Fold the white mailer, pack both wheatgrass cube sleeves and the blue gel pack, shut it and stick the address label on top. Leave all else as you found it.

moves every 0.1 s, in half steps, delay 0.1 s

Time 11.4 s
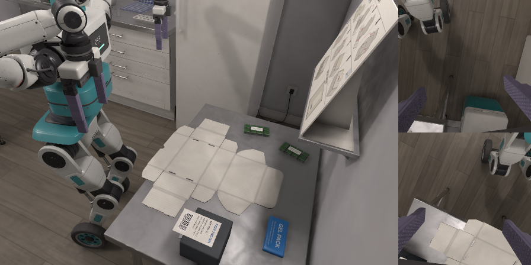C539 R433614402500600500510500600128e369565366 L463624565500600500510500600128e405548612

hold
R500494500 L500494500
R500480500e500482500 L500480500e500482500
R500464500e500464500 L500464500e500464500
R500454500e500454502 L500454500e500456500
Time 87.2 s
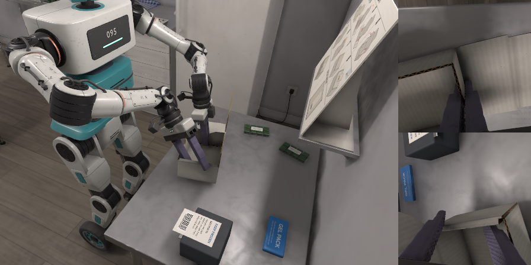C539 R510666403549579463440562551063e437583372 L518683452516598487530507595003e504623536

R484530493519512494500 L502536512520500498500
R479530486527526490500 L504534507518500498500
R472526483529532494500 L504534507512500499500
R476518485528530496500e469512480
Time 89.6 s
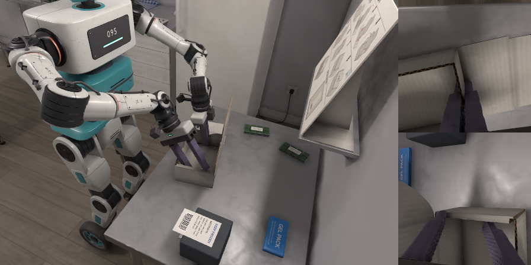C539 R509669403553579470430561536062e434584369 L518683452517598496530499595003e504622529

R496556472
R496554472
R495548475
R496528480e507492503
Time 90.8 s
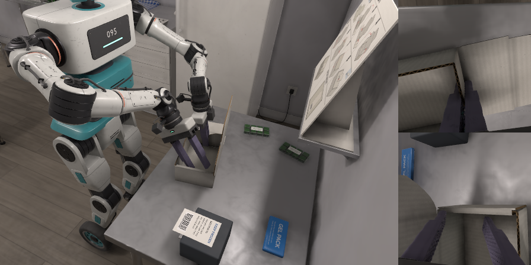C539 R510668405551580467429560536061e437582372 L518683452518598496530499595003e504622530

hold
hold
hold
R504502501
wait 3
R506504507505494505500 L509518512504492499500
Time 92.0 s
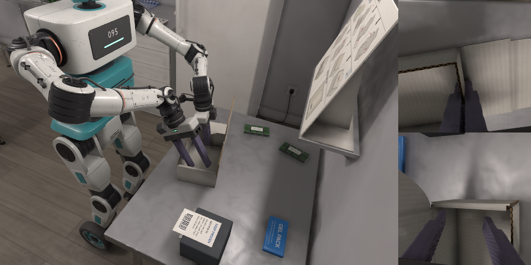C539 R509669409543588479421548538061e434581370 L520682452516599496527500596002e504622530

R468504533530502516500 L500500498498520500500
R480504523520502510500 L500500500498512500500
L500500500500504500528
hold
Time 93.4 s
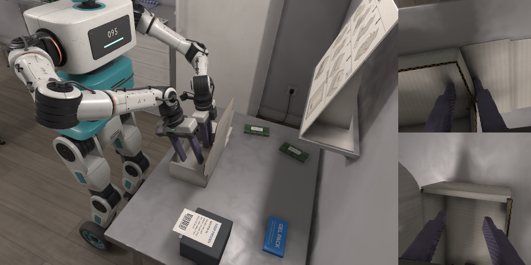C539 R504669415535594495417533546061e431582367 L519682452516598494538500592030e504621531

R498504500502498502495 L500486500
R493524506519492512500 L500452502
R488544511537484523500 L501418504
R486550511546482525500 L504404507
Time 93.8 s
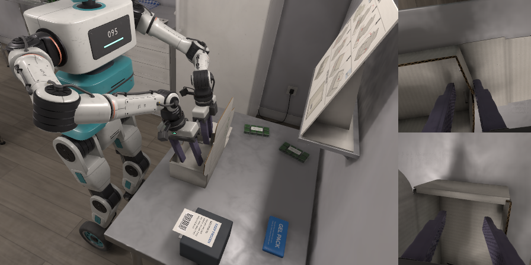C539 R502674416526596510412519544061e429585365 L519672452516598493538500592030e506617531

R488546513546482523500 L508410519500500502470e520454508
R495538513530488514500 L520442555504500507500e514470540
R501530512 L529480590505500513500e507486570
R504526511 L529512608508500519500
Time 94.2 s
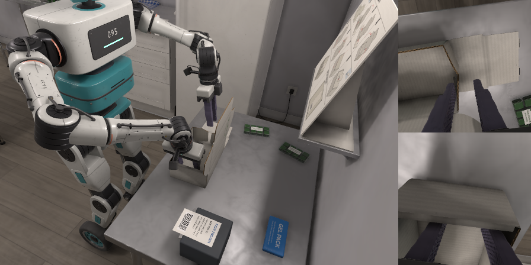C539 R501682418513593534408499538056e428595365 L523659464511599495538500592030e509611540

R502528510 L529528608508500521500
R500530508 L532540602508500517500
L535548597
L533566579
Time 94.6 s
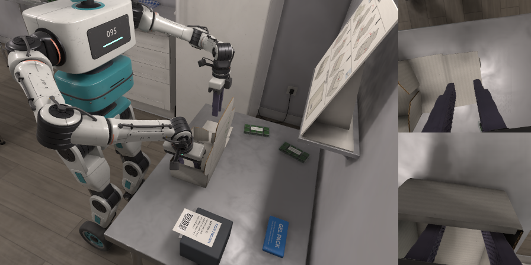C539 R502682419514593533408500539056e429595366 L530666487500600499538500592029e506612557

L526580556
L514556528
hold
L504502499
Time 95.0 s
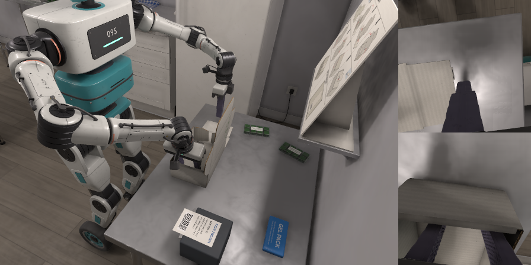C539 R502682419514594533408500539056e429595366 L533677494500600499538500592000e503615563

hold
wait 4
L504504497
L505504497
hold
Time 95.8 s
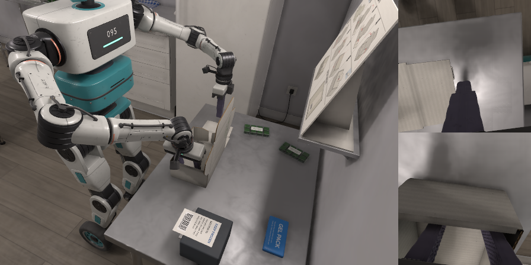C539 R502682419514594533408500539056e429595366 L533678494501600500538500592000e503615563

hold
L502502500
L504504499
L508520498500498502500
L510536498
L507536496500498500500
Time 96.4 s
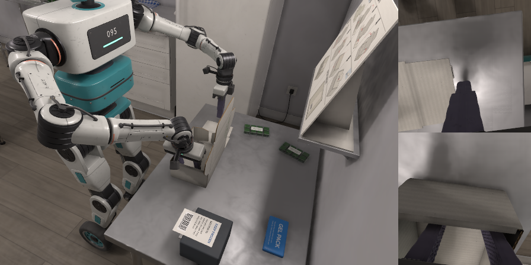C539 R502682419514594533408500539056e429595366 L534679494500600500538500593000e503615563

L503526493
L500516492
L499506488
L496504482
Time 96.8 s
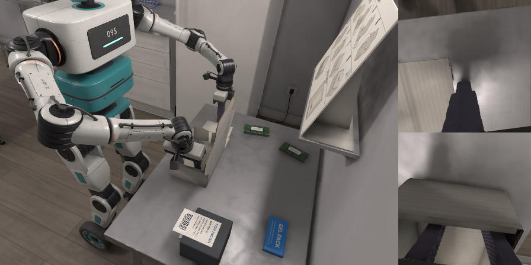C539 R502682419514594533408500539056e429595366 L534684493501600500537500593000e503618561

L495504478
L497502484
L499498486
L497488486
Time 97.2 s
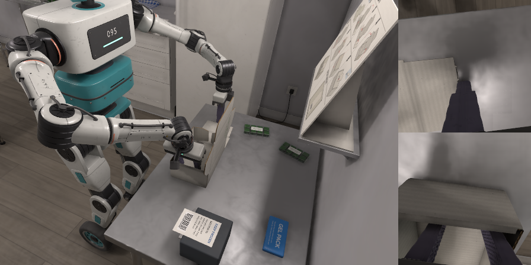C539 R502682419514594532408500539056e429595366 L533684491501600501537499593000e503618559

L497474484
L495460478e511482494
L492452471
L488450462
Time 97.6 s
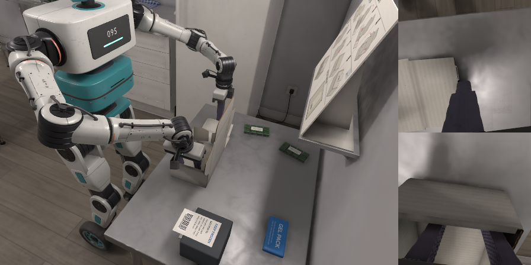C539 R502682419514594532408500539056e429595366 L533677490501600502537498593000e505615558

L484454452
L482464443
L481476439
L482492443
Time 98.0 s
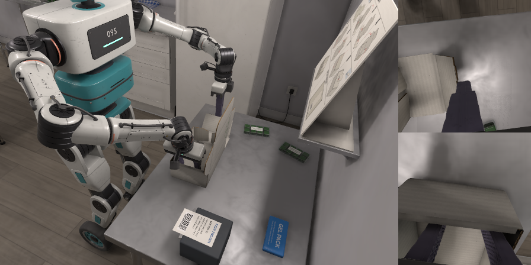C539 R502682419514594533408500539056e429595366 L529667481501600501537499593000e508613550

L486498454496500503500
L495484477485500507500
L505466503472500512528
L515480532462500514500
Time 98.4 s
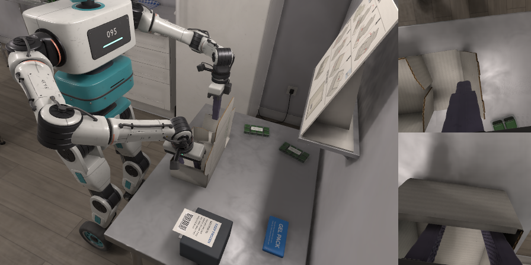C539 R502682419514593533408500539056e429595366 L526664473498600496537504593000e508613547

L522504548457500517500
L524516554457500517500
L523518552453500520500
L515534534432502528500
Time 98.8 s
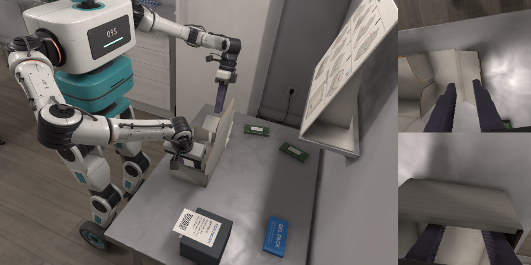C539 R502682419514593533408500539056e429595366 L530663484485591462534541585028e498616573

L512544518419500531500
L510530510445498520500
L506510501479498506500
hold
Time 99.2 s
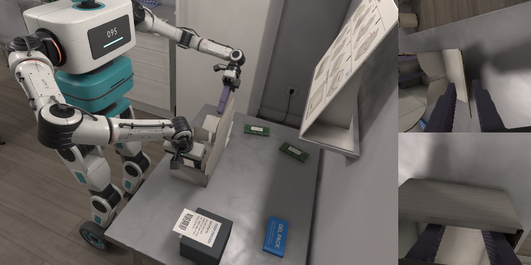C539 R502682419514594533408500539056e429595366 L532669489471563427523578558028e490623579

hold
L494526479496502503500
L486546460491502504496e497524478
L484548452
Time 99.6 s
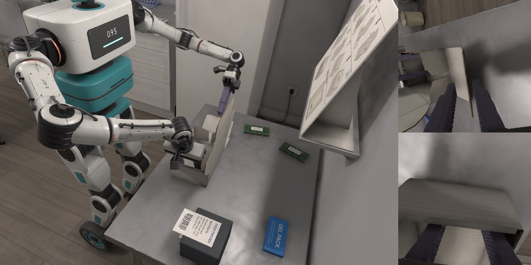C539 R502682419514593533408500539056e429595366 L531672485470559425522581555028e489627577

L487534458498500500472
L493520475
L498508492
hold
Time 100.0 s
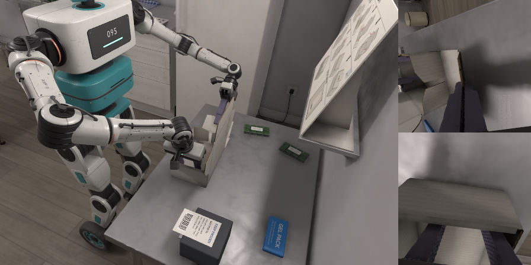C539 R502682419514594532408500539056e429595366 L529678480470558424522582553002e489629574

L498498488502500500500
L497488484511500496500
L494472481525500491500
L487450466546502484500
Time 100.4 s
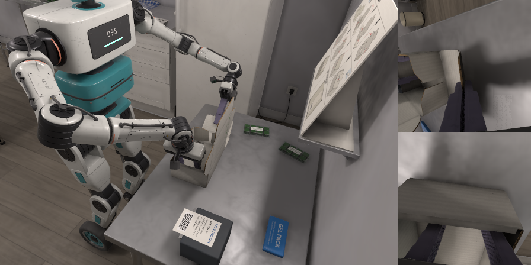C539 R502682419514594532408500539056e429595366 L529677479472565429524576561002e491625575

L480436453564502476500
L474434436574504474500
L470444425576502474500
L468458415574502474500e555436292
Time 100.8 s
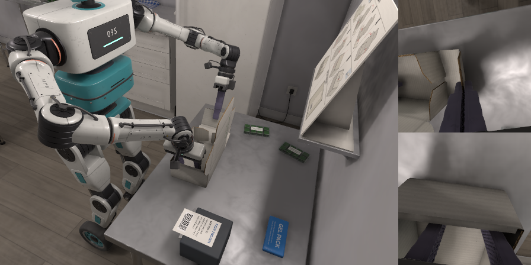C539 R502682419514594532408500539056e429595366 L526665473488594468534534587002e504616561

L468476415568502475500e522416293
L473492430549502481500e495426340
L485506456524502489540e488452413
L502518502486500503540e513476532
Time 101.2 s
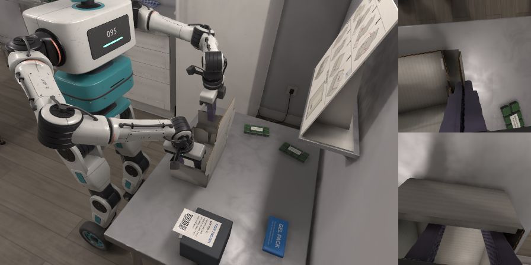C539 R502682419514593533408500539056e429595366 L520655457509596525535473590002e509595513

L516526536451500519540
L522532557432502527540
L528522566428500527540
L530480563443498522500
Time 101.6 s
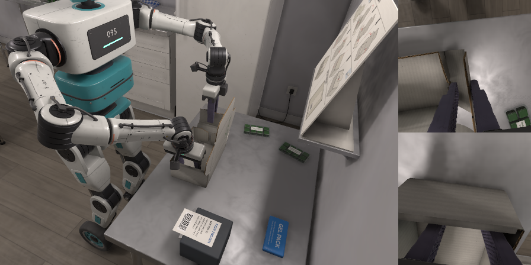C539 R502682419514593533408500539056e429595366 L523659465496600491537509592042e511601550

L526452558462500514500
L523470552466500511500
L526504556460500513500
L527522560458500513500
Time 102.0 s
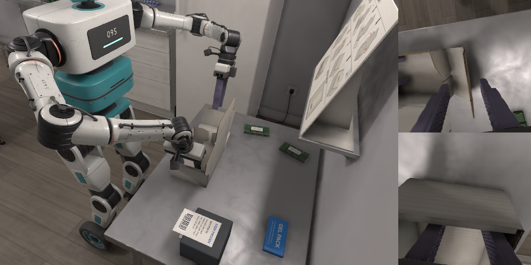C539 R502682419514593533408500539056e429595366 L528653478486590459534543584050e502603575

L526528556456498513500
L513552524454500514500
L502578489452500516503
L490572461466500513500
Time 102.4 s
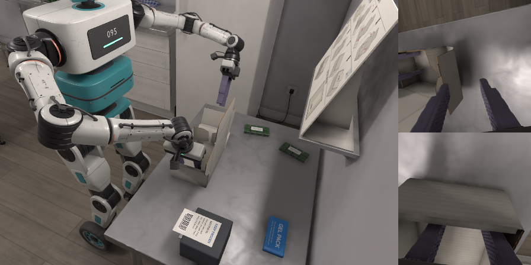C539 R502682419514593533408500539056e429595366 L531662487477569431528572563050e493611585

L483548446481500508500
L479534439489500504500
L479532441490500502503
L479518437
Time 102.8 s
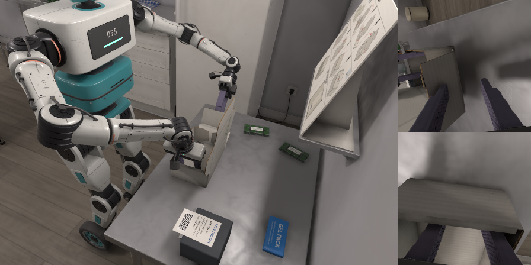C539 R502682419514593533408500539056e429595366 L527672475474556421523583551056e492620579

L476502434500500500506e513508473
L479478441e518492480
L485462456506500499500
L485460458512500498500
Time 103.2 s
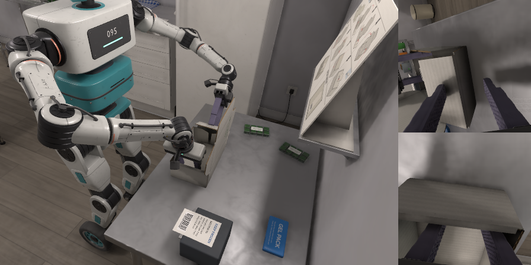C539 R502682419514593533408500539056e429595366 L522669463474555420523584550062e496620575

L484468454517500494500
L483484450529500490500
L484500454540500486490
L491514467544500485500
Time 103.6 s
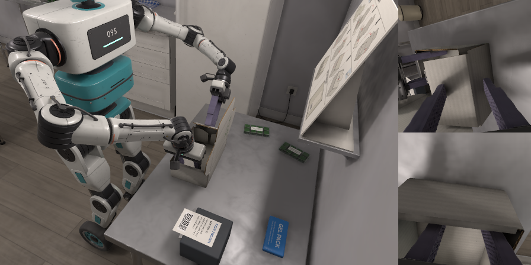C539 R502682419514593533408500539056e429595366 L518663453478569431528572564062e503613565

L499524484542498485500
L503520495527498490500
hold
hold
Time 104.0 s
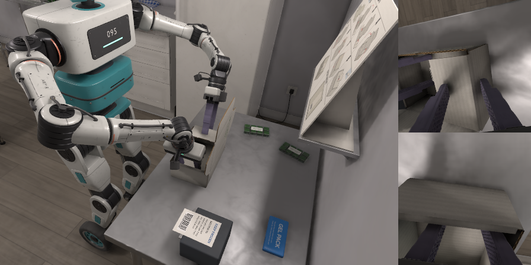C539 R502682419514593533408500539056e429595366 L517666450486586450533551579052e508610556

hold
hold
hold
L501512496527500490496
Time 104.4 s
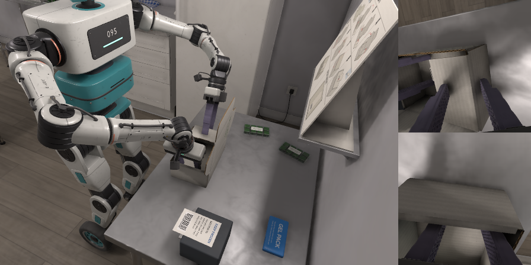C539 R502682419514593533408500539056e429595366 L517666450486585450533552579052e508610556

L501522494551498481500
L501530494559498477500
L504540499555498478500
L504550501539498484500e498488411
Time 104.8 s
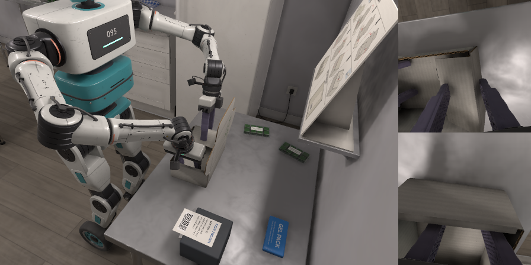C539 R502682419514593533408500539056e429595366 L517672449500599487537512592048e511604533

L505554505523500491512
R497532507 L514540526511500496500
R497534505 L520520545507502496500
R496536503 L525508550507506496500
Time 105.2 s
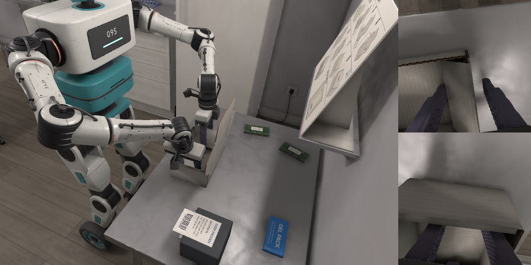C539 R502682419514593533408500538056e429595366 L518680454506600499537499593061e511604529

L524500544507512492500
L523496532505520485500
L522490518503530475500
L518474498507548464500
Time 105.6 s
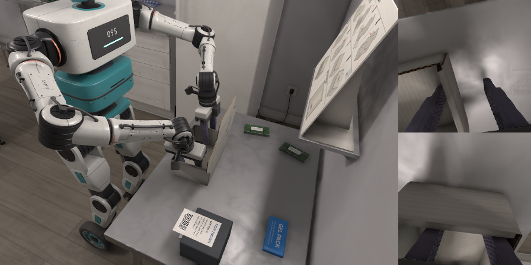C539 R502682420515593534408500538056e429596366 L522680459517599499550492586062e512603534

L515458485512564452500e507462484
L512446479522570448500e507448466
Re500506502 L508440478530570449500
L503450477539568461500
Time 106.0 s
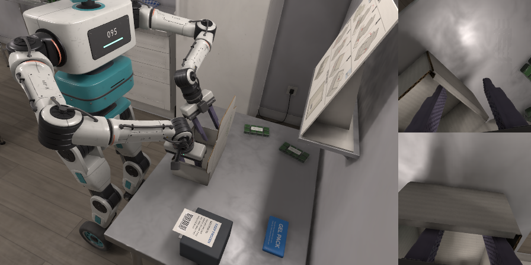C539 R502682420515593535408500538056e429595366 L523669455551586495576458550061e513594527

R491536494 L501466477546566476500
R490536492 L502488481548562486500
R487536488 L503504485546556494500
R487536486 L507516494530534498500
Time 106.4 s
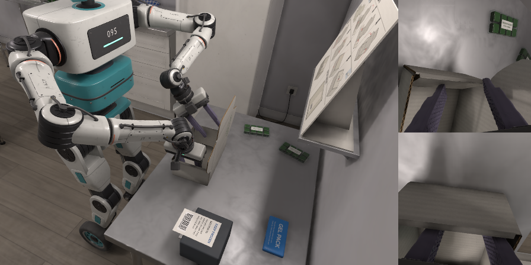C539 R502682420515592535408500538056e429595366 L523665451560580496580440494060e511586518

R487538484 L509522502
L508528511
L509532514
L509534514
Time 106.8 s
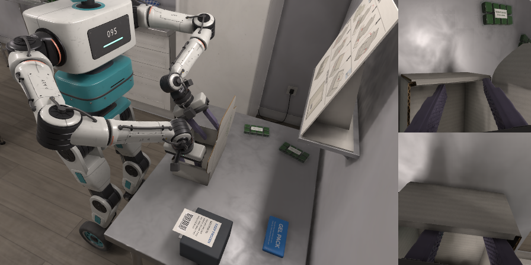C539 R502682420515592536408500538056e428596366 L524669450560580495579439488061e511588517

L507538513
L507548513
L506556511506498507500
R487538484 L507556513
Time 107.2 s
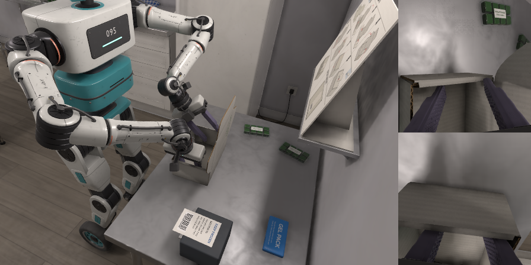C539 R502682420516592536408501539056e428596366 L524670450565576495575435488063e510590515

L507548513
L504528507
L500508500e504484507
L498494492e503480504
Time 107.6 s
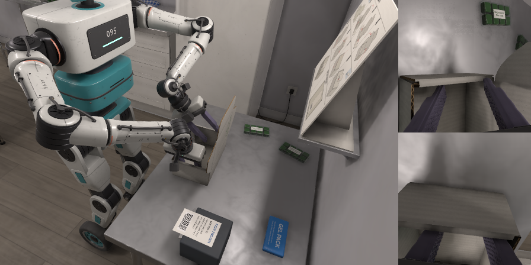C539 R502682420516592536408500539056e428596366 L524670450564577496576437487061e510589515

L495486487
L494488481
L496498482
L498506488
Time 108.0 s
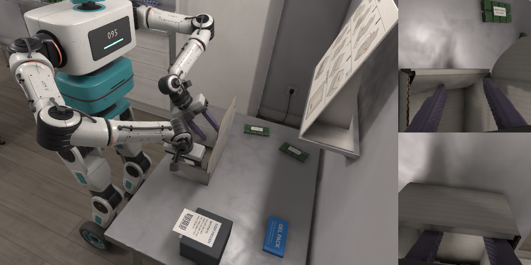C539 R502682420515592536408500539056e428596365 L522667447561579497579440488060e510587513

hold
hold
hold
hold
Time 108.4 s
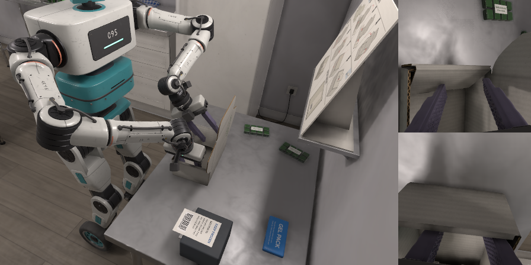C539 R502682420515592536408500539056e428596365 L522667446560580497579440488060e509587513

hold
L501504496
hold
L502504498
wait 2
L504506509481474506500
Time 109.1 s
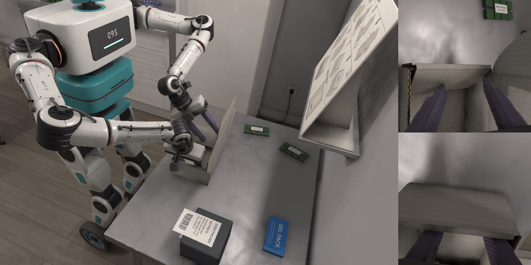C539 R502682420515592536408500539056e428596365 L522668446560580497579440488060e509588513

L506510521460448514500
L507518525458436523500
L506526527462430533500
L504550540469420545500e505542554
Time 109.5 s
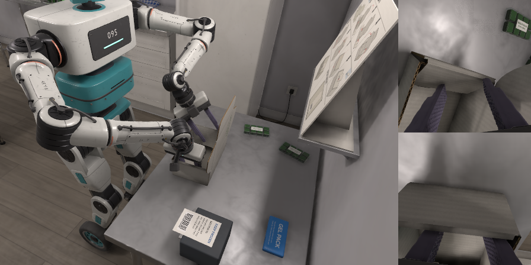C539 R502682420516592536408500539056e428596366 L522667448552585494582453533061e512593523

L500574557477412556500e502550557
R487538484 L494596577488416558500e499554555
R506504501500500500500 L505504493502508498500 B500500500
hold
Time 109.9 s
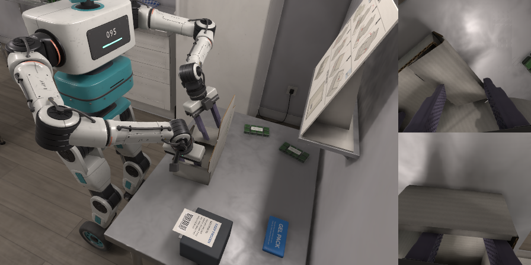C539 R502682420516592536408500539055e427596365 L524668452538592496571474565061e512595527

R504504501 L504494481
L498504498
L500504500
hold
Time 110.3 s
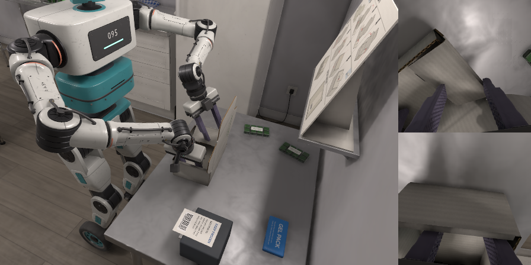C539 R503682420516592537408500540056e428596365 L524666448539592493573474563061e512595526

L501504504498496502511
L501504516499486506500
L497508525498472519509
L488520523493454536500
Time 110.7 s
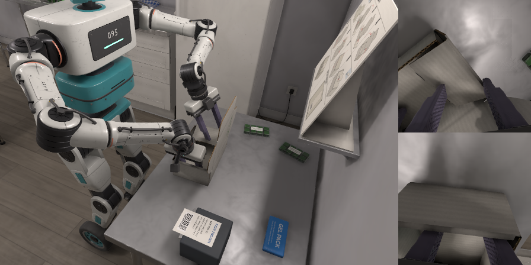C539 R503682420516592537408500540056e428596365 L525666450536593495569478569060e513596528

L481532518489446547496
L471542508493448542500
L472550502498460529484e493528495
L477564499501480514500
